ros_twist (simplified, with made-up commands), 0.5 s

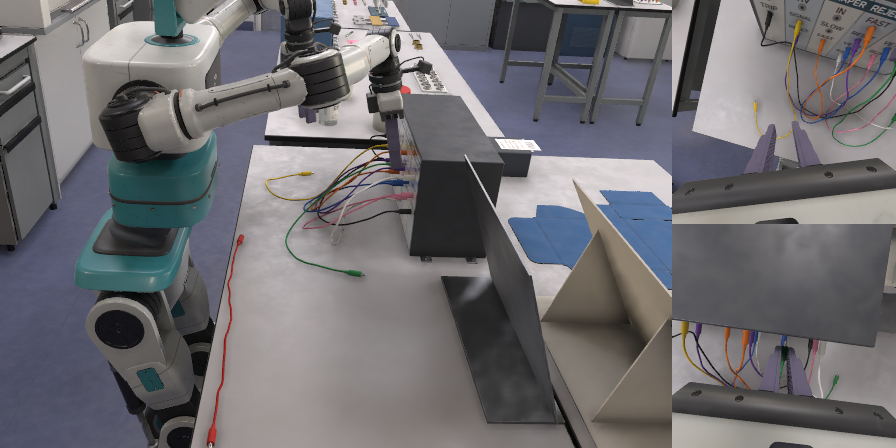R 529 61 1037, 21 -1 -98, 0 -100 0, 11. L 331 239 1072, 12 6 -99, 42 -91 0, 30. Base. Camera 323 -1235 1593, 6 87 -48, 100 -3 5

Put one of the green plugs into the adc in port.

right_twist: {linear: {x: 0.003, y: 0.000, z: -0.002}, angular: {x: 0.00, y: 0.00, z: 0.00}}
right_gripper: {position: 0.000}
left_twist: {linear: {x: 0.000, y: 0.000, z: 0.000}, angular: {x: 0.00, y: 0.00, z: 0.00}}
left_gripper: {position: 0.030}
cmd_vel: {linear: {x: 0.000, y: 0.000}, angular: {z: 0.000}}
